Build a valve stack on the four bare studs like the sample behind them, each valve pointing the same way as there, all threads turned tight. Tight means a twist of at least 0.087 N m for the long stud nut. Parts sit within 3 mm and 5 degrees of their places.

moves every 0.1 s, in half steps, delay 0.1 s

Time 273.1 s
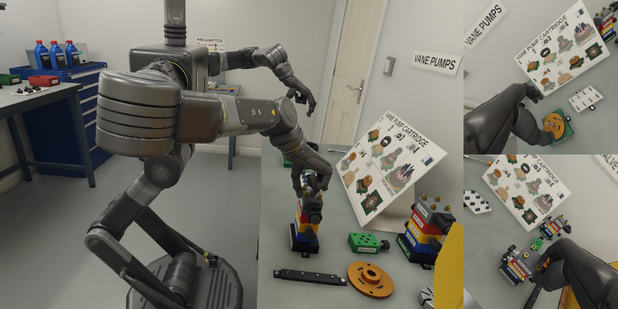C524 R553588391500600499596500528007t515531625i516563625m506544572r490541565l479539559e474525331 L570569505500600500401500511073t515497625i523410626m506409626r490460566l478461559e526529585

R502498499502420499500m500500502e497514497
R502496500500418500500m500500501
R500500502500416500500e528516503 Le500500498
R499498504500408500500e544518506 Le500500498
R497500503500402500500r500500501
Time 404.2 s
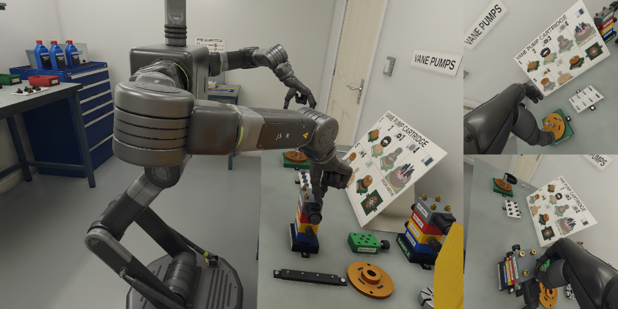C524 R562589390501600501576499565000t515538624i517556626m507545562r490543556l478542551e480527332 L570570506500600500401500511073t515497625i523410626m506409626r490460566l478461559e526529585

R499498498500518500500
R499498498500522500500
R499498498498524500500e498492501
R499498498498522500500
R498498500500524502500
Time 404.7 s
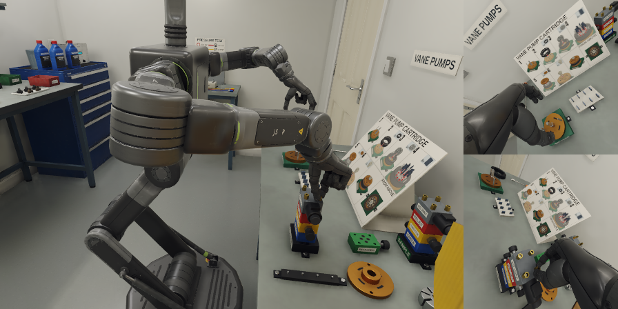C524 R562589390501600501586499552000t515538624i517556626m507545562r490543556l478542551e479526332 L570569506500600500401500511073t515497625i523410626m506409626r490460566l478461559e526529585

R499498498500524502500
R499498498500522500500
R499498498498514500500
hold
hold
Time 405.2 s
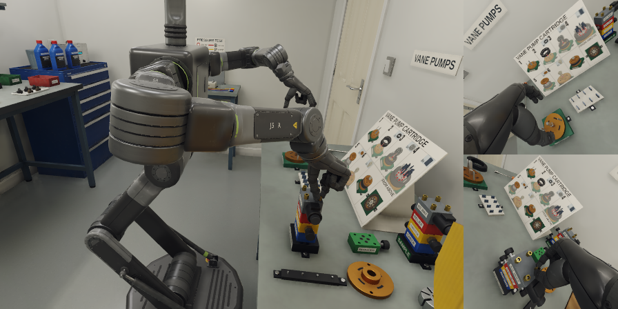C524 R562589390501600501592499539000t514538624i517556626m507545562r490543556l478542551e479526332 L570570506500600500401500511073t515497625i523410626m506409626r490460566l478461559e526529585

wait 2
R499498498500504500500
R499498498500508500500
R499498498500508500500
Rt510528487
hold
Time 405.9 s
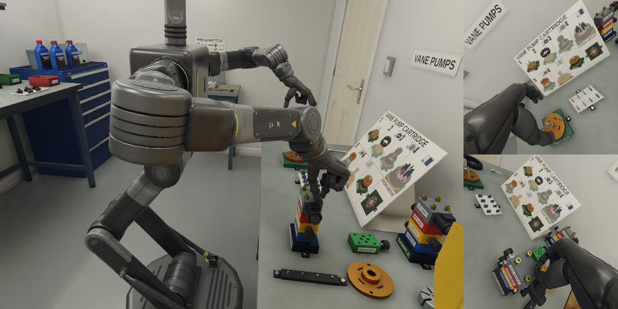C524 R562589391501600501593499536000t514538624i517556626m507545562r490543556l478542551e479527332 L570570506500600500401500511073t515497625i523410626m506409626r490460566l478461559e526529585

hold
hold
R499498498498506501500
R499498498498510501500
hold
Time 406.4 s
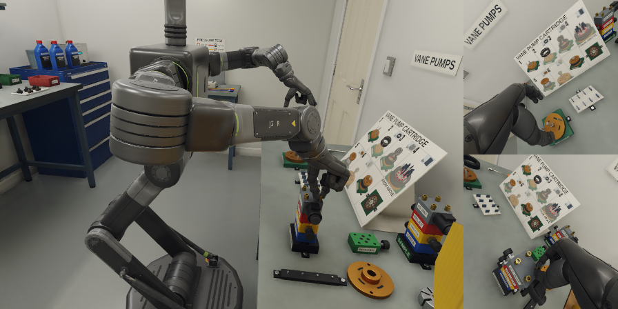C524 R562589390501600501594499533000t515537624i517556626m507545562r490543556l478542551e479526332 L570570506500600500401500511073t515497625i523410626m506409626r490460566l478461559e526529585

R499498498500504500500
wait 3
R499498498500500500500t505515495i502484493
R498496500t500501500i500499500
R496496499500498500500t500499500i500501500
Rt501499500i501501500
Rt501498499i500501499
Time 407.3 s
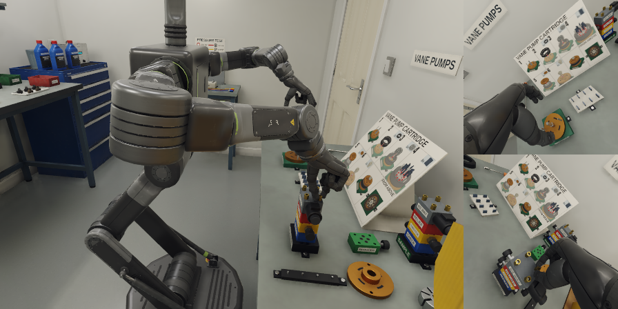C524 R561589390501600501595499532002t514536624i517559626m507545562r490543556l478542551e479527332 L570570505500600500401500511073t515497625i523410626m506409626r490460566l478461559e526529585

R500496500500496500500t501497499i500501499
R500490500500480500500t500496500i499504499m500499504r500498503l500499503
R500484500500462500500r500497504
R498480500500442500500t500498501i499503500m500499508r500498506l501498506
R496480501500428500500i499501500m500500505l500499504
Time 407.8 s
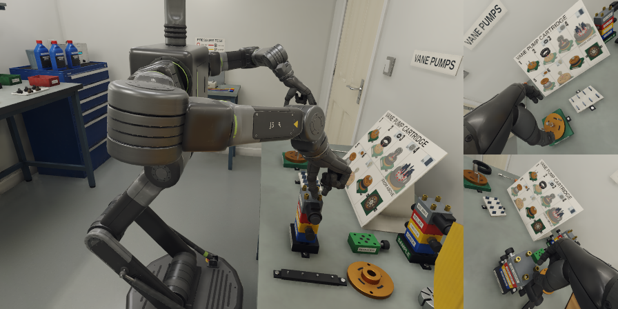C524 R561586390500600501585499552007t515532624i516563625m507544567r490540560l478540554e478526332 L570569505500600500401500511073t515497625i523410626m506409626r490460566l478461559e526529585

R494482501500418500500m499500504l500500503
R491486502500410500500m499500502r500500502l500500502
R489492504500404500500i500499500m500500502r500500502
R486496505500396500500m500500502r500500502
R486498505500392498500m500500502r500500502l501500501e573498523
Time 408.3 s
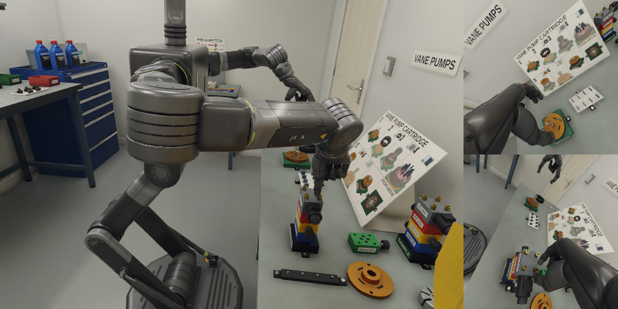C524 R559584390500600501528499596008t515531624i515563625m506544572r490540564l478540558e487527334 L570569505500600500401500511073t515497625i523410626m506409626r490460566l478461559e526529585

R485500505500388498500m500500502e581494532
R485500505499388498500e583492538
R485500505498386500500l500499501e581496542
R485498503498386500500e578496545
R483502502498388500500e571496546
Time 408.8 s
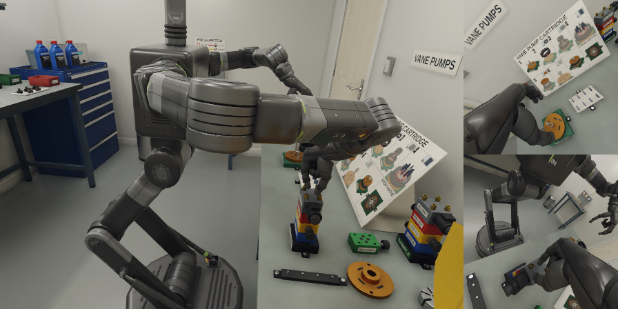C524 R556584391500600501440499580007t515531624i515563625m506544574r490540566l479539560e505526342 L570570505500600500401500511073t515497625i523410626m506409626r490460566l478461559e526529585

R485504503498390500500e560496543
R487512501498396500500e554498542
R492518500498408500500e541498534
R494520501498434500500
R496516501498458500500
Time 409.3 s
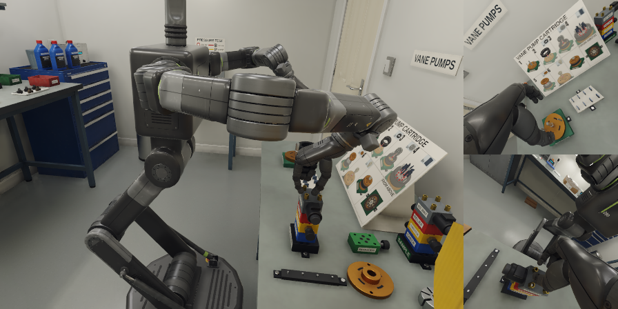C524 R554588391500600501401500514007t515531624i515563625m506544574r490540566l479539560e517525351 L571570506500600500401500511073t515497625i523410626m506409626r490460566l478461559e526529585

R498508500500480500500
R498502500
hold
hold
R498498500
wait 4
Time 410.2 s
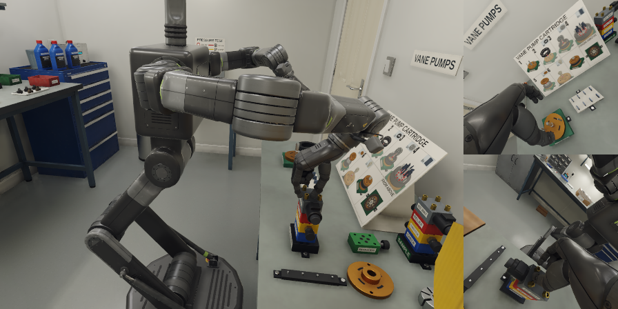C524 R554589391500600501400500505007t515531624i515563625m506544574r490540566l479539560e518526352 L570570506500600500401500511073t515497625i523410626m506409626r490460566l478461559e526529585

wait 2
R498498501498498500500t500505500i500496500
R500498502498496500500
R500498502498494500500t500505500i500495500
R498498500500494500500t500505500i500495500
R496498499500494500500t500505500i500497500
Rt501506498i501494498
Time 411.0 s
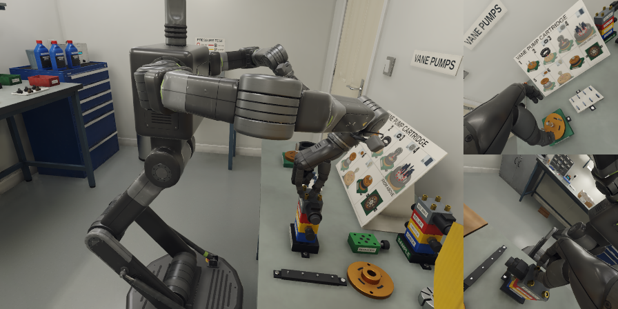C524 R554589391500600500400500501000t515536625i516558626m506544574r490540566l479539560e518526353 L571570506500600500401500511073t515497625i523410626m506409626r490460566l478461559e526529585

Rt502518493i503483493m500500497r500500498l501501498
Rt503528486i505474486r500500497
Rt504530485i506472485m500500497l501500497
R498498500t504530485i506472485m500500497r500500497l500500497
Rt504530486i505472486m500500497r500500497
Rm500500497r500500497l500500498
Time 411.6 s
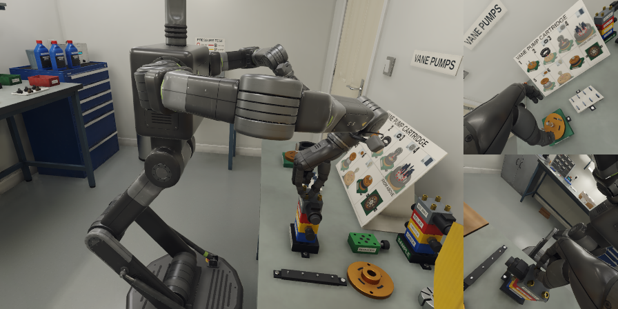C524 R554589391500600500400500500000t515538624i516556625m506544570r490540562l479539556e518526353 L570570506500600500401500511073t515497625i523410626m506409626r490460566l478461559e526529585

Rm500500497r500500497l501501498
R498498500500504500500
R498498500500508500500m500500497r500501497l500501498
R498498500500512500500
R498498500500514500500m500500497l500500498
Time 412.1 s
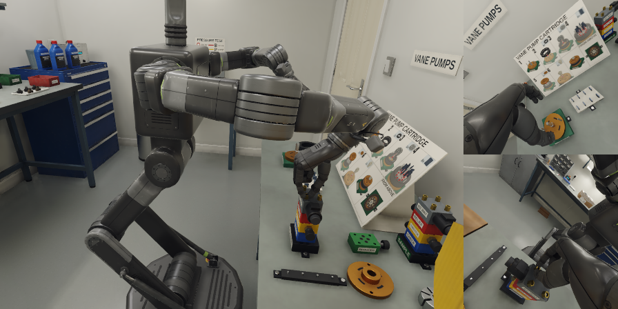C524 R554589391500600500400500503000t515538624i517556625m507544565r491541558l479541553e518526352 L570570506500600500401500511073t515497625i523410626m506409626r490460566l478461559e526529585

R498498500500516500500
R498498500500516500500m500501498r499501499l500501499
R498498501500514498500
R498498501500514498500
R498498501500514498500t506530486r500502499
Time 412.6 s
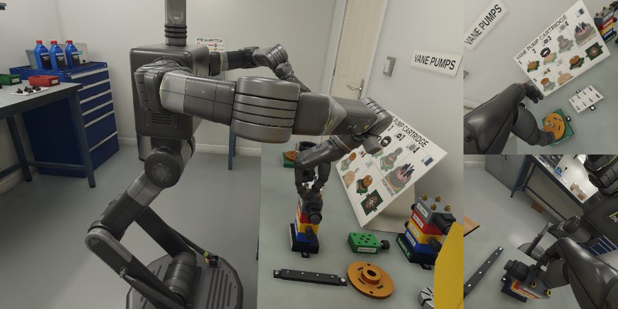C524 R554589391500600500401500516000t514538624i517556625m507545563r490542556l478541551e517527351 L570570505500600500401500511073t515497625i523410626m506409626r490460566l478461559e526529585

R498498500500514500500
R498498500500512500500
hold
R498498501t508530486
hold
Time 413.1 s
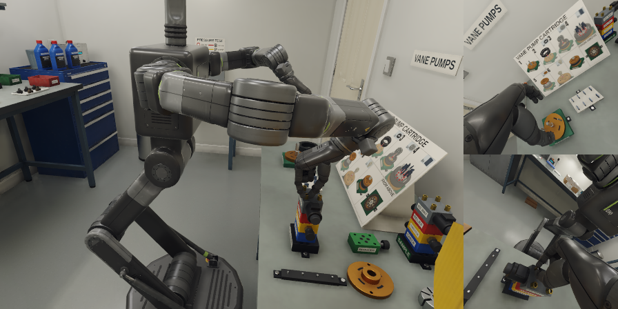C524 R554589391500600500403500524000t513538624i517556625m507545563r490543556l478542551e516527350 L570570505500600500401500511073t515497625i523410626m506409626r490460566l478461559e526529585

hold
hold
R498498501500506500500
R498498501500510500500
R498498500500514500500t509530486i505473486
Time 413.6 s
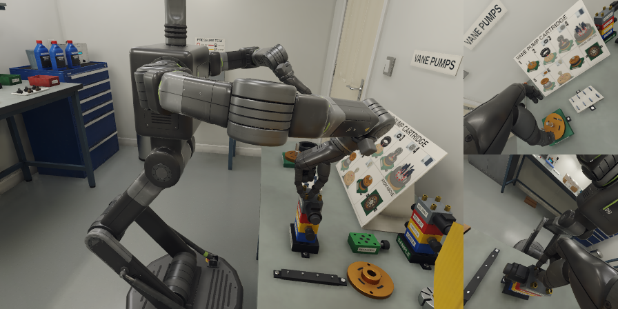C524 R554589391500600500404500527000t513538624i517556625m507545563r490543556l478542551e516527350 L570570505500600500401500511073t515497625i523410626m506409626r490460566l478461559e526529585

R498498500500514500500e491492494
R498498501500516498500
R498498501500516498500
hold
R498498501500504500500
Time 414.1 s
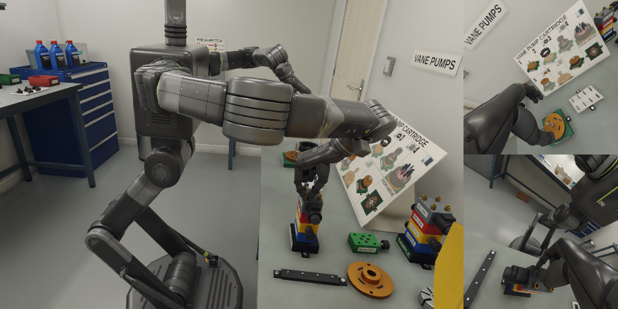C524 R554589391500600500408500538000t513537624i516556625m507545562r490543556l478542551e514526349 L570570505500600500401500511073t515497625i523410626m506409626r490460566l478461559e526529585

hold
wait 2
R498498501500504500500
R498498501500508500500t510531485
R498498500500512500500
R498498500500512500500
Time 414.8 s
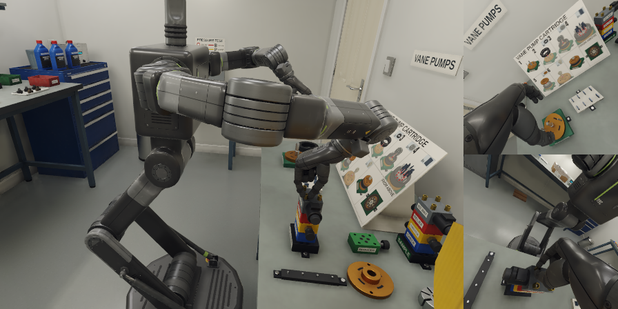C524 R554589391500600500409500541000t514537624i516556625m507545562r490543556l478542551e514527348 L570570505500600500401500511073t515497625i523410626m506409626r490460566l478461559e526529585

R498498501500512500500
R498498501500510498500
R498498501500508498500
hold
hold
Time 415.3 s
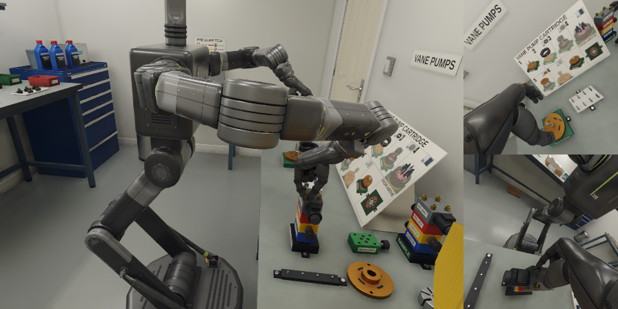C524 R554589391500600500412500548000t514537624i516556625m507545562r490543556l478542551e512527347 L570570505500600500401500511073t515497625i523410626m506409626r490460566l478461559e526529585

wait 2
R498498500500504500500
R498498500500508500500t511531485i505474487
R498498501500512500500
R498498501500510500500
R498498500500506500500
hold
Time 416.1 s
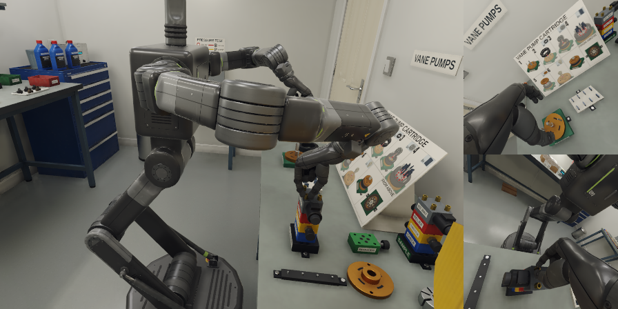C524 R554589391500600500415500553000t514537624i517556625m507545562r490543556l478542551e511527346 L571570505500600500401500511073t515497625i523410626m506409626r490460566l478461559e526529585

hold
hold
hold
R498498500500506500500t512531485
R498498501500510500500
R498498501500512500500
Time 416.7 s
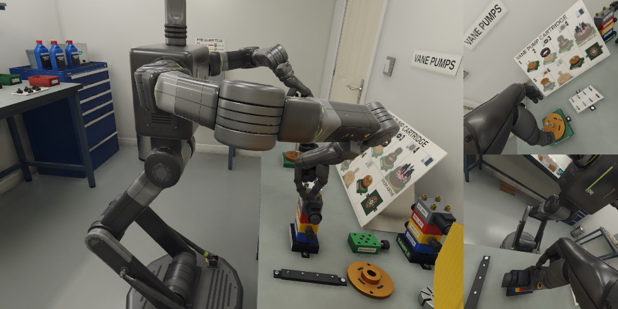C524 R554589391500600500417500556000t514538624i517556625m507545562r490543556l478542551e511527346 L570570506500600500401500511073t515497625i523410626m506409626r490460566l478461559e526529585

R498498500500510498500
hold
hold
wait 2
Rt513531485
hold
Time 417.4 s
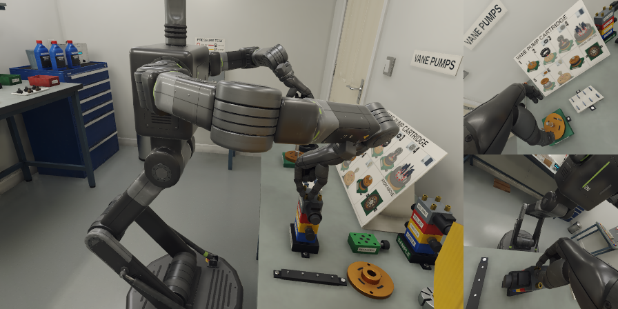C524 R554589391500600500420500560000t514538624i517556625m507545562r490543556l478542551e510527345 L570570506500600500401500511073t515497625i523410626m506409626r490460566l478461559e526529585

hold
R498498500500506500500
R498498500500510500500
R498498500500512500500
R498498500500512500500
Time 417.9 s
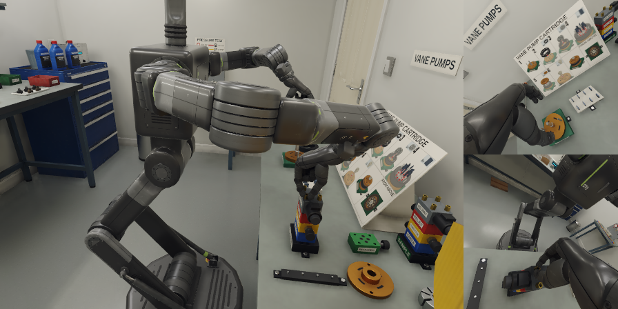C524 R554589391500600500423500563000t515537624i517556625m507545562r490543556l478542551e509528345 L570570506500600500401500511073t515497625i523410626m506409626r490460566l478461559e526529585

R498498500500512500500
R498498500500512500500
hold
Rt514531484
hold
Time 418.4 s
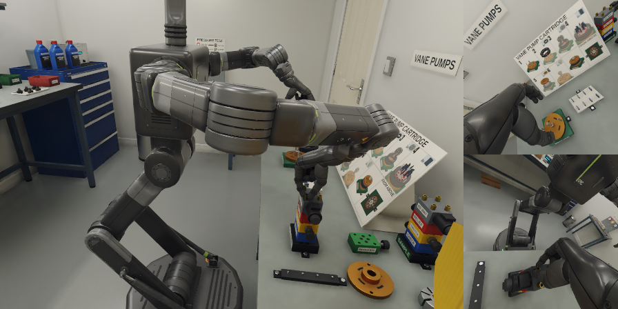C524 R554589391500600500427500568000t515537624i517556625m507545562r490543556l478542551e508528344 L570570505500600500401500511073t515497625i523410626m506409626r490460566l478461559e526529585

hold
hold
R498498500498506500500
R498498500498510500500
hold
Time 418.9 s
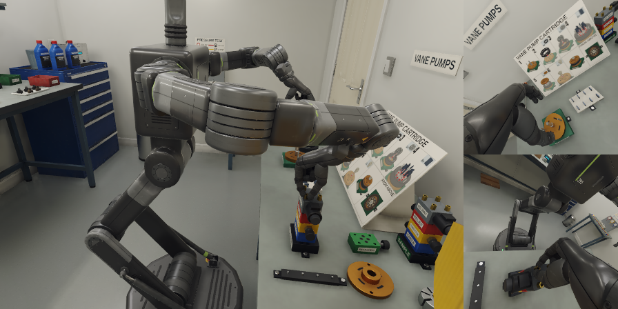C524 R554589391500600499429500570000t515538624i517556625m507545562r490543556l478542551e508528344 L570570506500600500401500511073t515497625i523410626m506409626r490460566l478461559e526529585

hold
hold
Rt495523488i505472485
Rt491506498i505476487
Rt491504499
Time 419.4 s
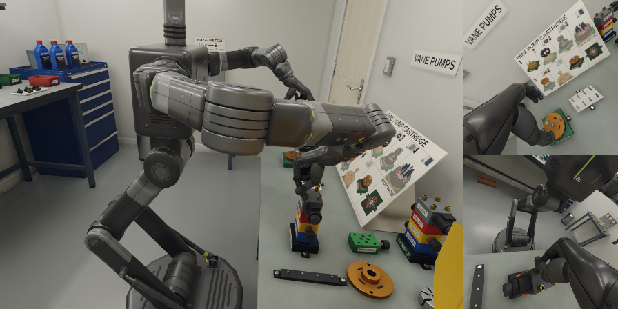C524 R553589392499600499430500571000t528559615i517551624m507545562r490543556l478542551e507528344 L570569506501600500401501511073t515497625i523410626m506409626r490460566l478461559e526529585

Rt492505498
Rt492506497i505476487
R500500498500500500500
hold
Rt492505497
Ri504479486
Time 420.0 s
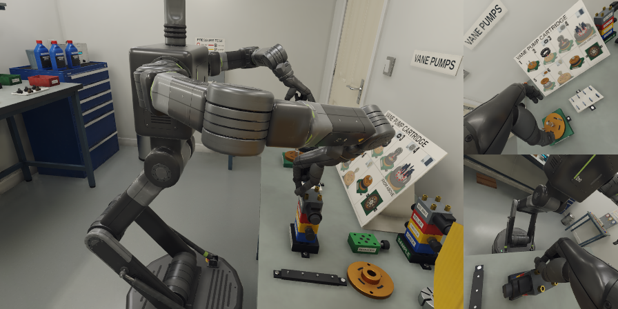C524 R552589392499600499430499571000t528559616i517550623m507545562r490543556l478542551e507528343 L570569506500600500401500511073t515497625i523410626m506409626r490460566l478461559e526529585

Rt493505497
R500498500500500500500t492503499i503481488l500501499
R500498498t491496504i501490494m500501498r500501498l500501498
Rt490488507i499498498m500501497
Rt489481509i497506502l500501498
Rt490481507m500499502r500499501l500499501
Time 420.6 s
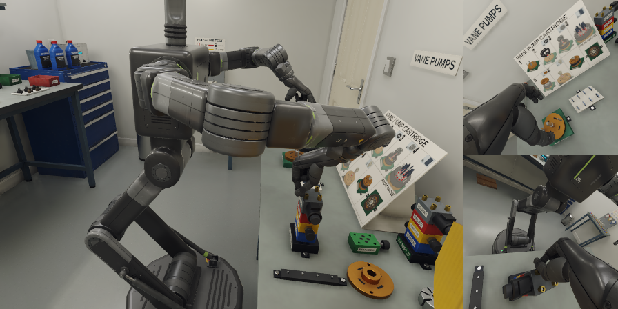C524 R552590392498600499430499571000t528556618i517551622m507546560r490544554l478543549e507528343 L570570505500600500401500511073t515497625i523410626m506409626r490460566l478461559e526529585

Ri497504501m500498505r500498503l501498503
Rt491486504m500498506r500498504l501498504
Ri497504501r500499504l501499504
Rt495485505i496505501r500499502
Rt495485504i496507501m500500504r500500502l500500503
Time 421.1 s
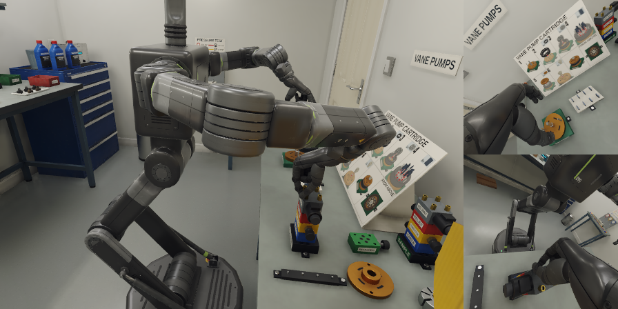C524 R552590392498600499430499571000t524545622i516556624m507544566r490542559l479541554e507528343 L570569505500600500401500511073t515497625i523410626m506409626r490460566l478461559e526529585

Rt495483503i496509501m500500504r500500502l500500503
Rt494487502i496509501r500499506l500500503
Rt493490501m499500502
Rt493494500m499500502r500499504l500500502
Rt493496500m500500502
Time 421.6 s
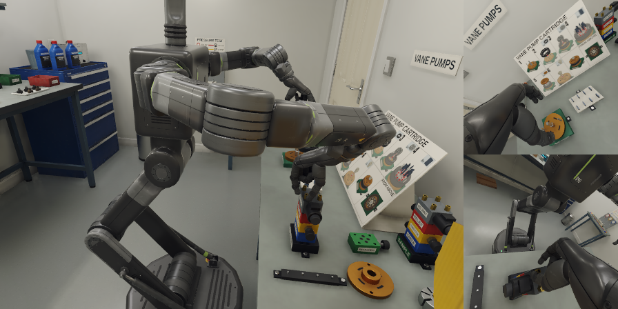C524 R552589392499600499430500571011t518529624i515566626m506544571r490540565l478540558e507528343 L570570506500600500401500511073t515497625i523410626m506409626r490460566l478461559e526529585

Rt494498500m500500502
Rt495500500m500500502l501499501
R500498500m500500502
R502492500t497501500
R502484500t498501500
R500476500t502502500
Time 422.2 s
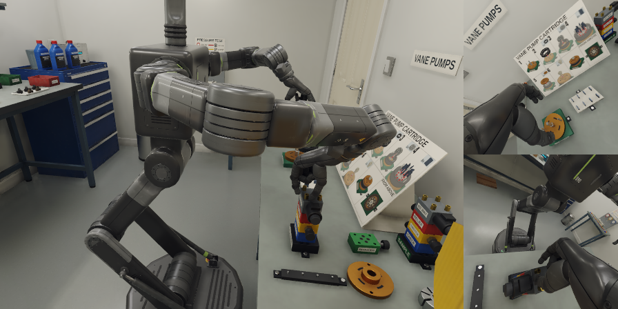C524 R553589392499600499430499571012t511529624i515567626m506544574r490540566l479540559e507528344 L570570505500600500401500511073t515497625i523410626m506409626r490460566l478461559e526529585

R498474500t504501500
R496478501t504501500
hold
R498494501
hold
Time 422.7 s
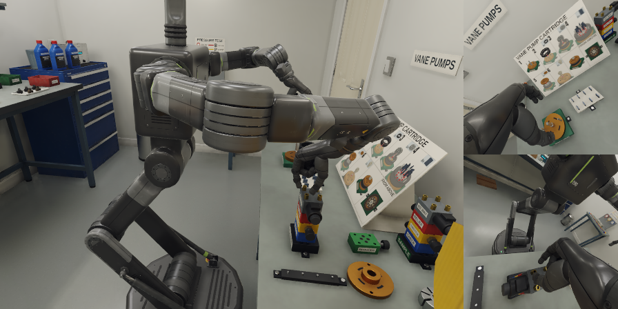C524 R553584392499600499430499571010t515530624i515567626m506544574r490540566l479540559e507527343 L570570505500600500401500511073t515497625i523410626m506409626r490460566l478461559e526529585

hold
R500498500500486498500
R500498500500466498500
R502500500500440498500e539496528
R504504501500422498500
R504514501500432498500
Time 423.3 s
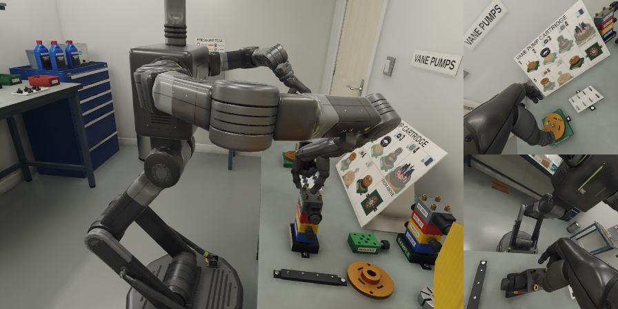C524 R553585392500600500413500550010t515530624i515567626m506544574r490540566l479540559e513526347 L570570505500600500401500511073t515497625i523410626m506409626r490460566l478461559e526529585

R500522500500456500500
R498520500500480500500
R497514497498492500500
hold
R498502500
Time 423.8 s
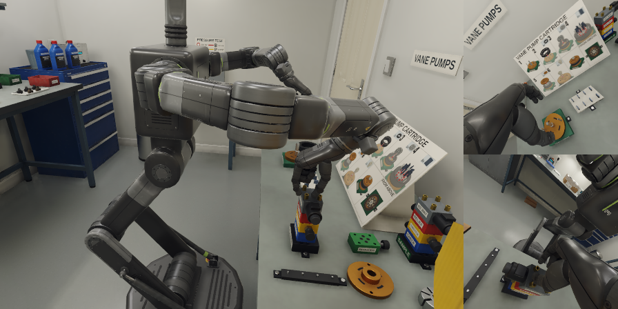C524 R554589391500600500403501524010t515530624i515567626m506544574r490540566l479540559e516528350 L570570505500600500401500511073t515497625i523410626m506409626r490460566l478461559e526529585

R500498502500500500500
hold
hold
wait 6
R496498499500506500500t500504500i498498499
R496498499502510500500e497494497
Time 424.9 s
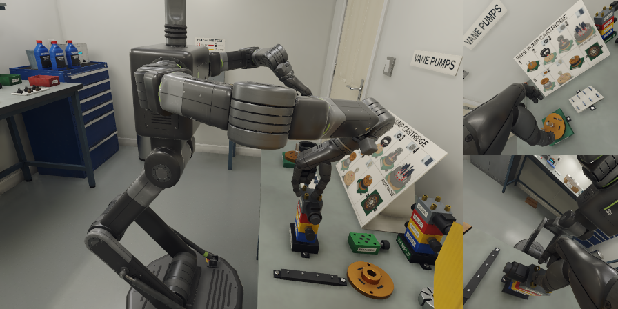C524 R554589391500600500403500524009t515531624i515567626m506544574r490540566l479540559e516528350 L570570505500600500401500511073t515497625i523410626m506409626r490460566l478461559e526529585

R496500501502514500500
R498498501500514500500t500504500i498500500
R498498500500510500500i497500500
R498498500t499499500i497502500
Rt500506498i498497498m500500499
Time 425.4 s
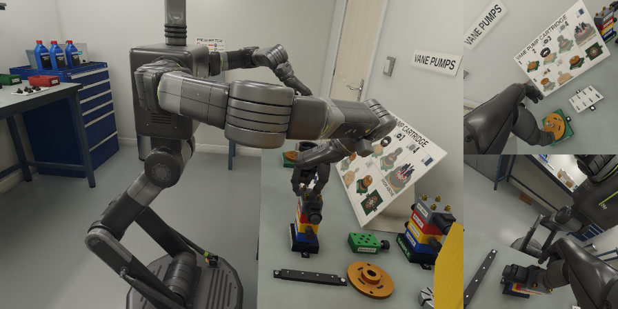C524 R554589391500600500406500533005t515536625i515567625m506544574r490540566l479540559e515528349 L571570505500600500401500511073t515497625i523410626m506409626r490460566l478461559e526529585

Rt502516494i500486494m500500497r500500497l500500498
Rt503527488i502477489
Rt503527487i502480490m500500497r500500497l500500497
Ri502483492m500500497r500500497
Rm500500497l501501498
